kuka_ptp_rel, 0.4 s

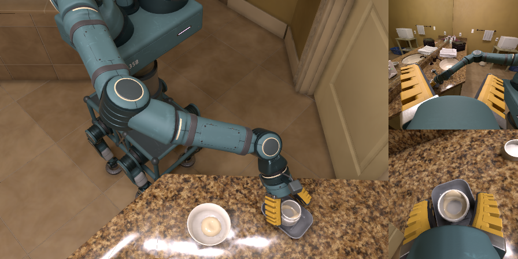R joints 26 87 53 71 43 -53 81, 783 -129 43, 69 -13 -71, -19 -98 0, 71. L joints 21 19 3 100 65 83 51, 541 195 470, 18 -98 -7, -98 -18 -11, 87. Torso joints 217. Camera 834 -550 890, -39 42 -82, 72 70 2

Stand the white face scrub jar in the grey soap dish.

R: PTP_REL {A1 2.64, A2 -6.69, A3 3.02, A4 12.89, A5 1.81, A6 -7.36, A7 2.67}
R: GRIP(79.9)
L: PTP_REL {A1 0.11, A2 0.23, A3 -0.02, A4 0.18, A5 -0.02, A6 -0.07, A7 -0.42}
SET_torso({t1 3.0})
